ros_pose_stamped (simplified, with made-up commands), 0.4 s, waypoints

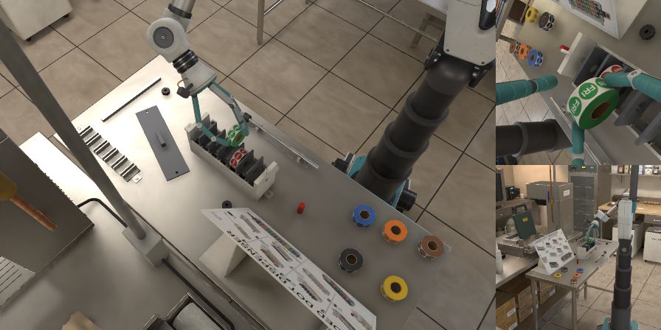R 380 -417 167, 16 75 -64, -12 -63 -77, 60, tips 0 -34 199, 33 19 200, -33 19 200. Base. Camera 855 -137 998, -43 -22 -88, -48 87 1
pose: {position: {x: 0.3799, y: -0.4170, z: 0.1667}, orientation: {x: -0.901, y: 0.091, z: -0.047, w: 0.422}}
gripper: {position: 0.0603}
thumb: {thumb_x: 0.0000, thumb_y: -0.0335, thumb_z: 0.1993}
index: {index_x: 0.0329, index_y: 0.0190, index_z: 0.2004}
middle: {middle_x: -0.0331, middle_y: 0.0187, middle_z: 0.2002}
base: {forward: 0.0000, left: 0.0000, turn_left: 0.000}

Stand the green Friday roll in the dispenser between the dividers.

pose: {position: {x: 0.3903, y: -0.4583, z: 0.1594}, orientation: {x: -0.901, y: 0.091, z: -0.046, w: 0.421}}
gripper: {position: 0.0447}
thumb: {thumb_x: 0.0000, thumb_y: -0.0333, thumb_z: 0.2000}
index: {index_x: 0.0210, index_y: 0.0155, index_z: 0.1981}
middle: {middle_x: -0.0198, middle_y: 0.0153, middle_z: 0.1980}
